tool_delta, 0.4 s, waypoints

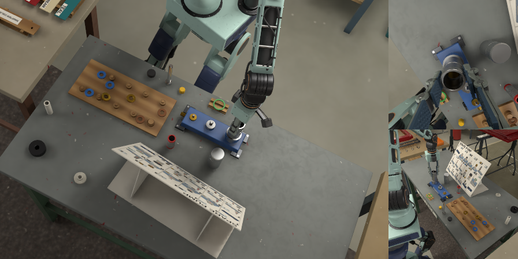R 314 1355 628, 1 100 1, -62 1 -78, 41. Base. Camera 1495, 11 91 40, 99 -12 0

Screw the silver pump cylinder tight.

R500500501500500501510
